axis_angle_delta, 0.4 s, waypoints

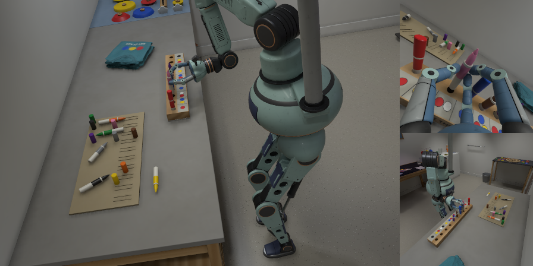R 383 -195 893, 97 21 -11, 21 -98 -3, 14, tips 0 -21 147, 12 7 144, -7 7 145. Base. Camera 226 1161 1720, 4 -77 -64, -99 5 -13

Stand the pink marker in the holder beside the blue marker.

position: 0.0 -0.2 -0.8; rotation: 0.27 0.96 0.01 1.7; gripper: 0.0; thumb: 0.0 1.2 -0.5; index: 0.1 -0.6 -0.1; middle: 0.2 -1.0 -0.4
base: 0.0 -0.1 0.0
